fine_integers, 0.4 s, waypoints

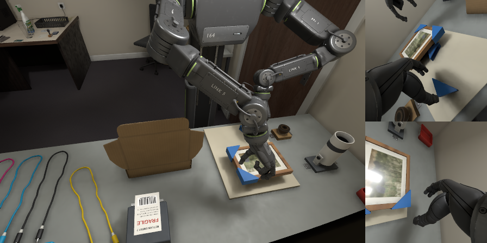R 610 -50 153, 2 -29 -96, 65 73 -21, 61, tips 13 2 105, 20 76 106, 5 76 106, -8 34 56, -18 33 50. L 362 95 89, -14 3 -99, -97 19 14, 61, tips 13 -3 104, 20 -76 105, 5 -76 105, -8 -33 56, -18 -33 50. Base. Camera 879 -330 650, -72 14 -68, 19 98 0
61029,-5048,15264,10402,28106,-4026,6101,1271,231,10463,1996,7559,10579,491,7625,10562,-821,3392,5551,-1782,3282,5023,36231,9516,8888,19304,-23551,-1688,6051,1273,-292,10431,2032,-7604,10496,536,-7602,10528,-789,-3324,5584,-1751,-3255,5039,0,0,0

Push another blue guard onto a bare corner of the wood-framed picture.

61007,-5020,15287,10402,28107,-4030,6129,1276,218,10461,1992,7580,10577,487,7645,10563,-906,3392,5554,-1809,3289,4972,36141,9865,3239,19335,-23557,-1698,6059,1278,-294,10432,2031,-7621,10495,533,-7632,10527,-791,-3329,5587,-1734,-3255,5049,-19,-4,-1
